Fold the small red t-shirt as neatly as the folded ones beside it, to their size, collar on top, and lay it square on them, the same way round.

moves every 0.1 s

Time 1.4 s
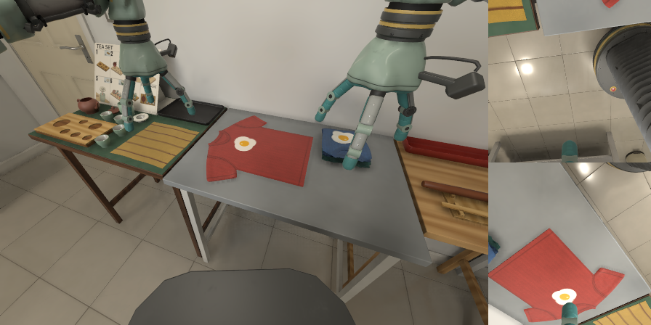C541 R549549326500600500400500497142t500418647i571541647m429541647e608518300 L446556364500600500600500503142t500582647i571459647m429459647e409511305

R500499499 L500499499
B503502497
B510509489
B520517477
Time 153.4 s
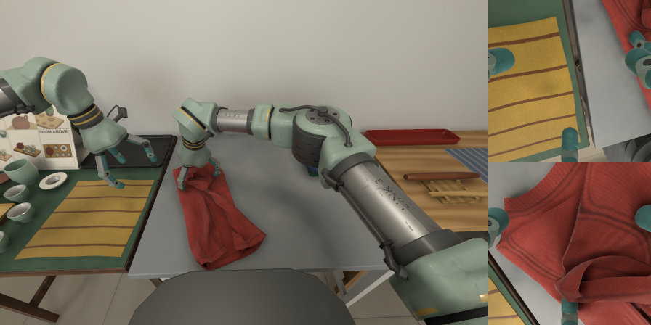C542 R462614364482596521555528421114t500436647i559534646m446531647e537550323 L426592347520598507590479537102t500560646i551470647m448471647e378537283

R498502499t500496500i508508499m493504500
R498501498500500501500i506506499
R497501498t500495500i506506499m496502500
R497501498i503504499m496501500
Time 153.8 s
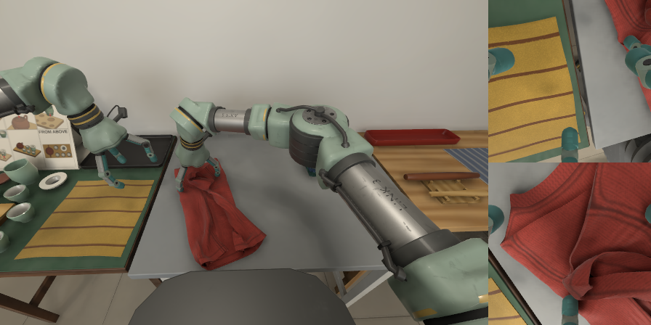C542 R461614364482596521555527421127t500431647i566538646m441535647e536550322 L426592347520598507591479537102t500560646i551470647m448471647e378537283

Rm496501499
Ri500502500
Ri498500500
Ri497500500m497501499
Ri496499501
R500501499i495498501
Ri494498502
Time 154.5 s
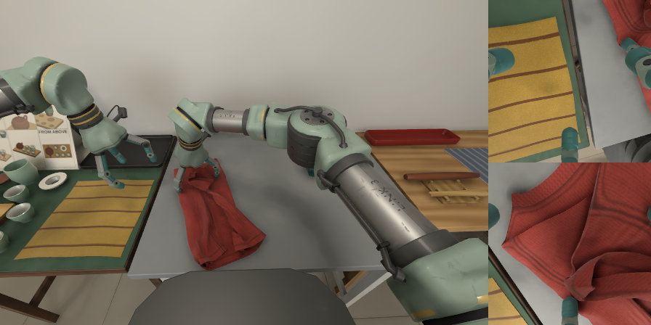C542 R461614364482596521555527421130t500429647i566539645m439536646e535550322 L426592347520598507591479537102t500560646i551470647m448471647e378537282

Ri493497502
hold
Ri493497502m498500500
Ri494497502
Ri494497502
Ri494497502m499499500
Rt500501500i494497501m500499500
R500496499t500502500m504498501
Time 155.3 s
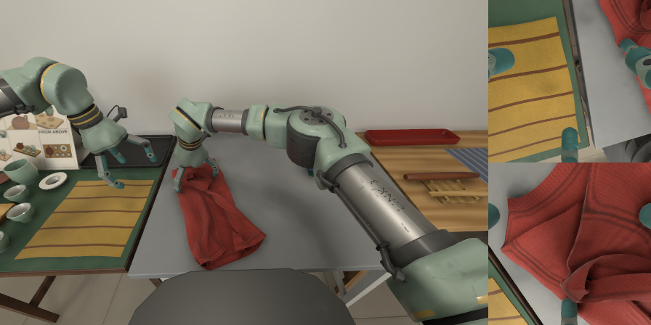C542 R461614364483596521555527421127t500429647i561535647m437536646e535550322 L426592347520598507590479537102t500560646i551470647m448471647e378537283

R500489499t500500499i499500500m501500500
R500482499t500504500i497499500m505498500
R501477499i497498500
R502476498t500504500i496498500m504498500
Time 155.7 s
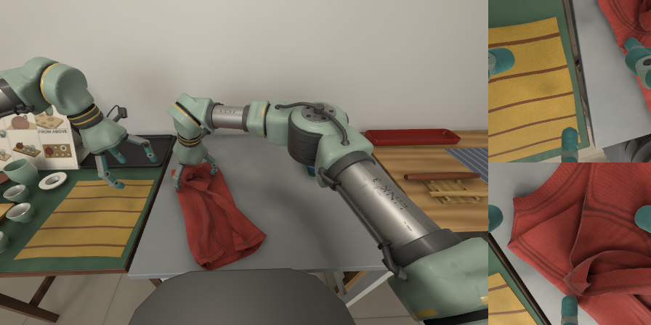C542 R460610364482596521555528421119t500432647i558534647m442534647e535547322 L426592347520598507591479537102t500560646i551470647m448471647e378537282

R502478498t500503500i496498500m504498500
R502483498t500503500i497498500m504498500
R501487499i496497500m504498500
R501492499500499500500t500503500i496497500m504497500
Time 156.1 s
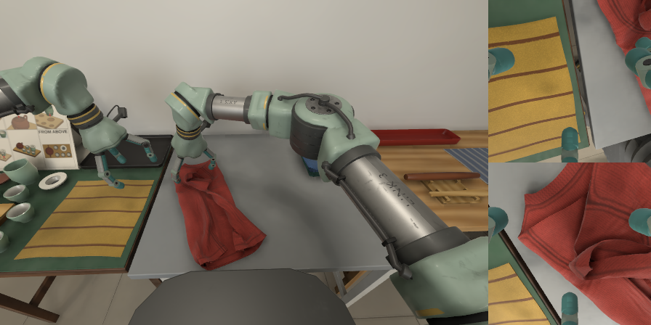C542 R461605364481596521555528421110t500436647i554531647m446532647e536544321 L426592347520598507591479537102t500560646i551470647m448471647e378537282

R502495499500498501500t500505500i496497500m504497500
R504497499499497501500t500504500i496498500m504497500
R506498500499496501500t500505500i495498500m504498500
R507499501499496501500t500508500i495498500m505498500
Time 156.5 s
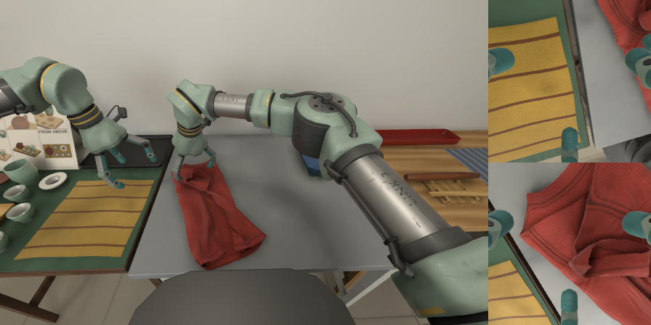C542 R461604364480596520557528422100t500441647i549528647m450528647e537544322 L426592347520598507590479537102t500560646i551470647m448471647e378537282

R508499501499496501500t500504500i496497500m505498500
R509499502499496502500t500508500i496497500m504498500
R510499502499496502500t500502500i496497500m504497500
R512499502499495502500t500508500i495498500m504497500
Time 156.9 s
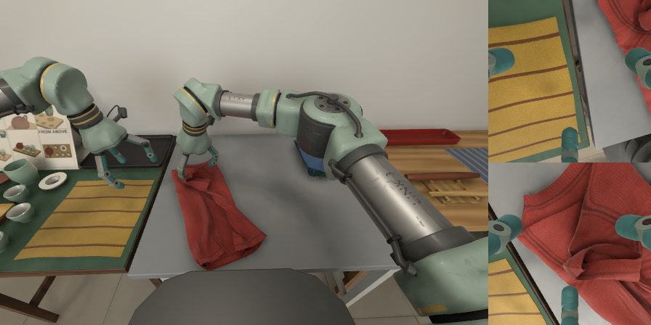C542 R463604365478596518559528424087t500448647i544525646m455526647e540544322 L426592347520598507590479537102t500560646i551470647m448471647e378537282

R512499502499495501500t500503500i495498500m504497500
R514499502499496501500t500504500i496498500m504498500
R514499502499496501500t500505500i496497500m504498500
R514499502499496501500i496497500m504498500
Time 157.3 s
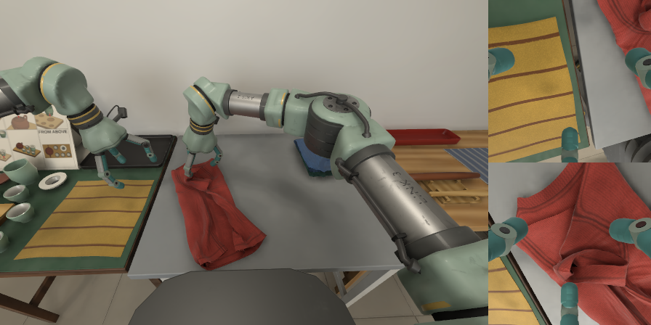C542 R467604366476596516563528427077t500453647i539523647m459523647e544545323 L426592347520598507590479537102t500560646i551470647m448471647e378537282

R514499503499496501500t500505500i496497500m504498500
R514499503499496501500t500505500i496498500m504498500
R514499503499496501500t500505500i496498500m506497500
R514499503499496502500t500505500i496498500m504497500
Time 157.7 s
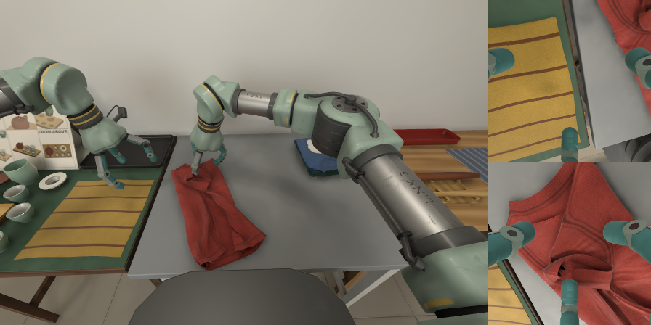C542 R471604367475596514565527430066t500459647i535520647m464521647e547545324 L426592347520598507590479537102t500560646i551470647m448471647e378537282

R514499502499496502500t500505500i496498500m505497500
R513500502499496502500t500505500i496497500m504497500
R513500502499496501500t500505500i496497500m506497500
R512500502499496501500t500505500i496497500
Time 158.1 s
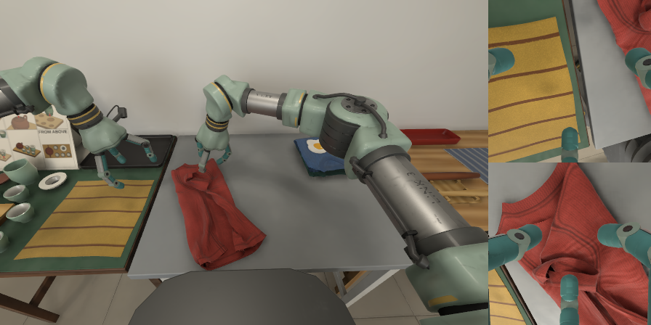C542 R474605368472595511568528432054t500466647i530517647m469518647e551546324 L426592347520598507590479537102t500560646i551470647m448471647e378537282

R511499502499496501500t500505500i496498500m506497500
R510499502499496501500t500505500i495498500
R509499501499495501500t500505500i494497500m504497500
R507500501499495501500t500505500m504497500
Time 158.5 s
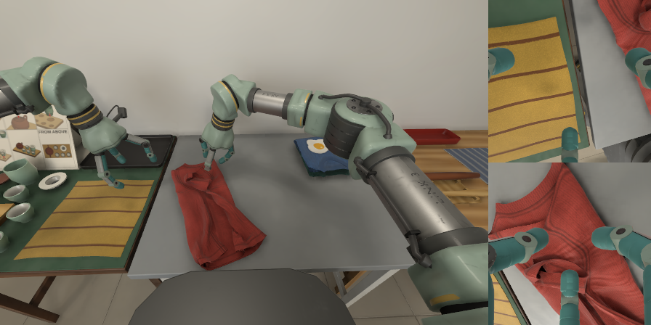C542 R477605369471595509571528435042t500472647i525515647m475515647e554547324 L426592347520598507590479537102t500560646i551470647m448471647e378537282

R506500500499496501500t500505500i496497500m504497500
R504501500499497501500t500505500i496497500m504498500
R503502499499498501500t500502500i498499500
R502505499t500507497i490495496m510495496
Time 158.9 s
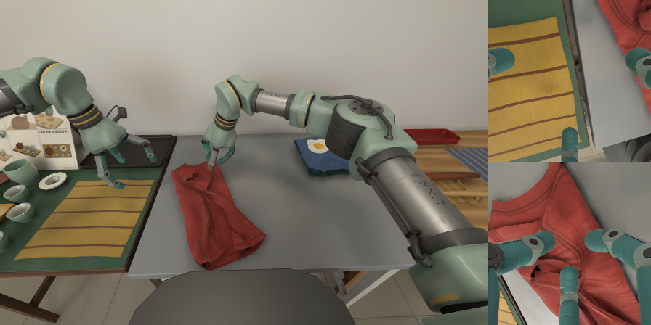C542 R478605369470595507573528437031t500477647i521512647m479512647e554548325 L426592347520598507590479537102t500560646i551470647m448471647e378537282

R502509499t500501500i499500500m501500500
R501512499t500506498i492496497m507496497
R501515498t500498501i502501501m498501501
R501514498t500504499i495497498m506497498
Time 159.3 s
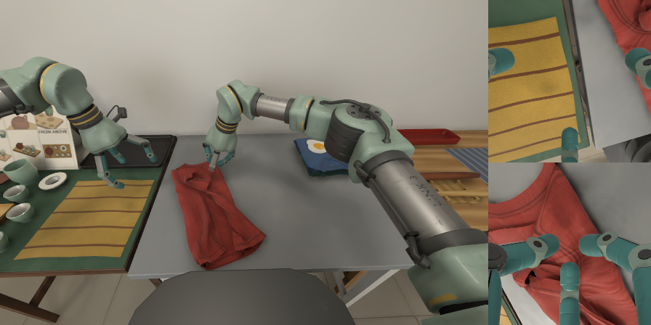C542 R478609369469595506573527438020t500482645i515509645m485509645e554550325 L426592347520598507590479537102t500560646i551470647m448471647e378537282

R501513498t500497502i503502502m497502502
R501510498t500498501
R500508497i504502502m496502502
R499505496
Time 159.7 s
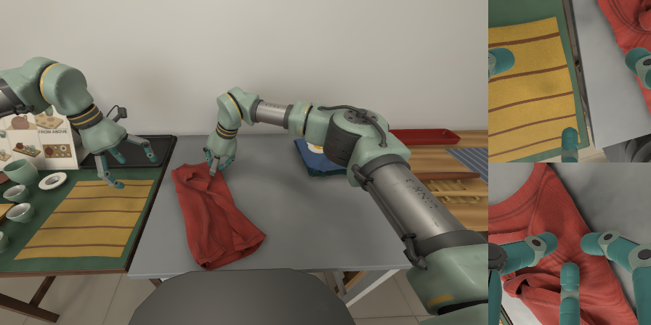C542 R478613369469595506573527438025t500479646i517510646m482510646e555552325 L426592347520598507590479537102t500560646i551470647m448471647e378537282

R497503494
R495502492
R494501490
R495501491
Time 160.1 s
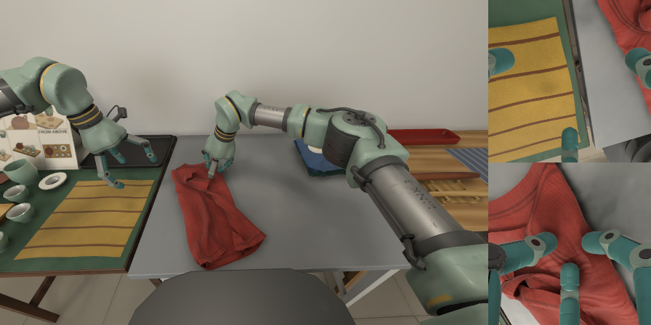C542 R477614367469595506573528438026t500479646i518510646m482511646e554553325 L426592347520598507590479537102t500560646i551470647m448471647e378537282

hold
hold
hold
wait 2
R501501498
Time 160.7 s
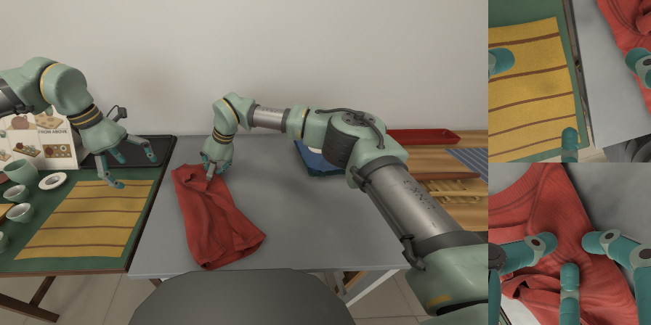C542 R476615366469595506573528438026t500479646i518510646m482511646e554553325 L426592347520598507590479537102t500560646i551470647m448471647e378537282

R501504498
R501505499
R501505499
R501505499
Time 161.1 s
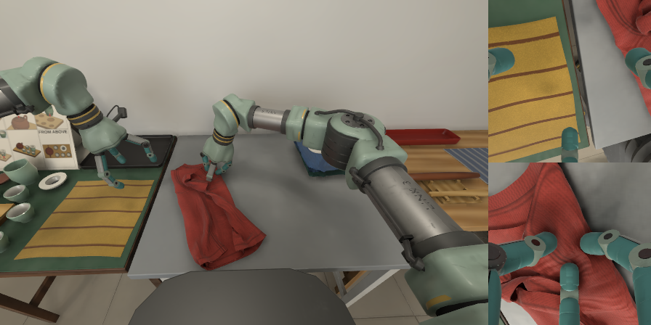C542 R476616366469595506573528438025t500479646i517509645m482510646e554554325 L426592347520598507591479537102t500560646i551470647m448471647e378537282

R500503498
Ri502502502
Ri503503502
hold
Ri504504502
Ri504505503m499501501
Ri505505503
hold
Ri505505503m499502500
Ri505506503
Ri506506503
Rt500497500i509508503m496503500
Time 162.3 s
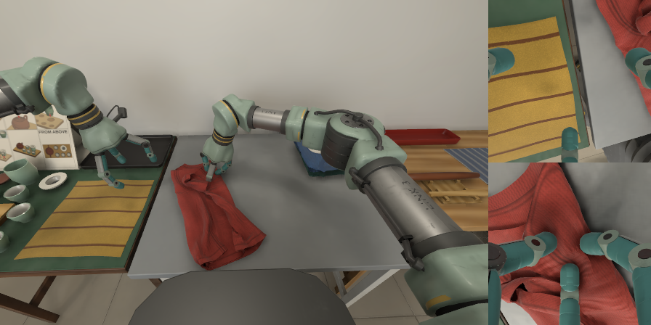C542 R476616366469595506573528438025t500479646i517509646m482511646e554554325 L426592347520598507590479537102t500560646i551470647m448471647e378537282

R500502498501500500500m496503501
R499502497501500499500t500495500i512510503m494504501
R498502497502500498500t500497500i513510503m495504501
R498502497t500496500i515511503m493505501
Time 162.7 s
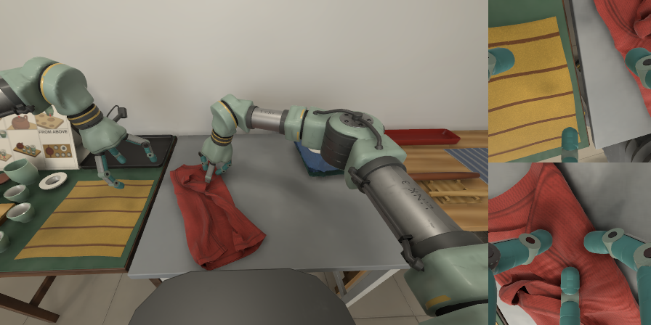C542 R475616366470595508573528438035t500474646i521512646m477514647e553554325 L426592347520598507590479537102t500560646i551470647m448471647e378537283

R497502497502500498500t500497500i515511503m493504500
R498503497t500495500i516512503m492504500
R498503497502500499500i516512503m492503500
R498503497501500499500t500495500i517513502m492504500
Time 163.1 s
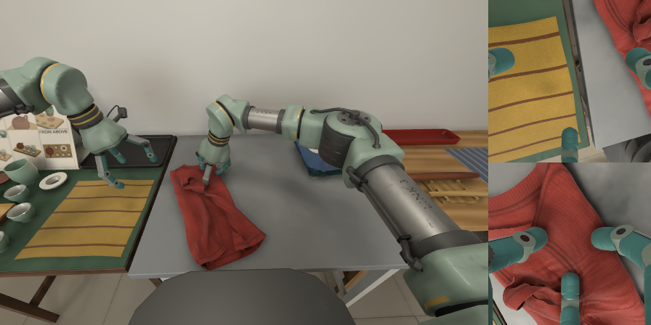C542 R474615365472595510574528439048t500469646i527515646m471517646e552553325 L426592347520598507590479537102t500560646i551470647m448471647e378537283

R498502498501500499500i517512502
R499503498501500499500t500495500i518513501m493503500
R499503498i516512502
R499503498501500499500t500495500i517512501m494503500
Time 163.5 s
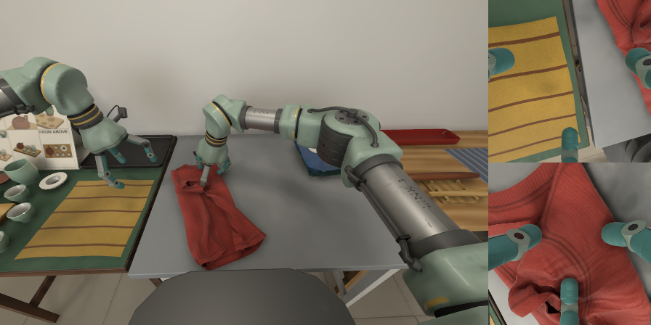C542 R473615365473596511575528439062t500464647i534520646m464520646e551552325 L426592347520598507590479537102t500560646i551470647m448471647e378537283

R498502497
R498502497t500495500i516512501m495503501
R498503497500500500500t500497500
R498503498t500495500i513510501m495502501
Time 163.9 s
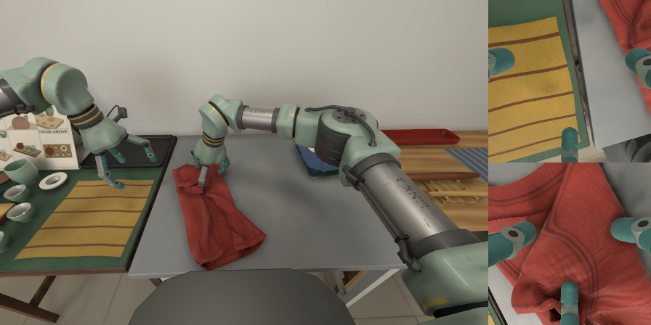C542 R472614364474596512575528440074t500459647i541524646m460523647e550551325 L426592347520598507590479537102t500560646i551470647m448471647e378537283

R499503498501500500500t500497500
R499502498t500495500i512509500m495502499
R499503498i511508500
R498502498t500495500i511508500m495503499
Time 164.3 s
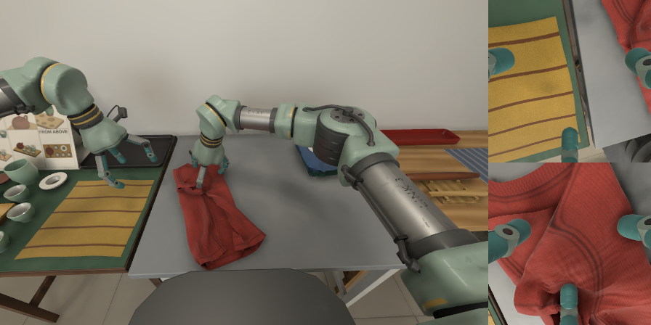C542 R471614364475596513575528440083t500454646i546527646m457524646e549551325 L426592347520598507590479537102t500560646i551470647m448471647e378537283

R498502497
R498502497500500500500t500495500i510507500m496503500
R498502497i508506500m500500501
R498502498t500495500i508507500m500501501
